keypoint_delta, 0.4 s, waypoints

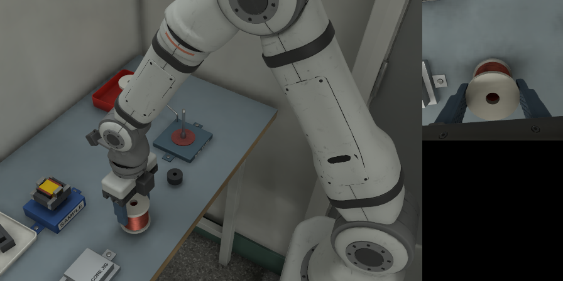R -116 763 581, 0 100 0, 51 0 86, 62. Base. Camera 821, 4 70 72, 100 -5 0

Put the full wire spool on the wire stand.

R505416512504500509495500492 B500500500
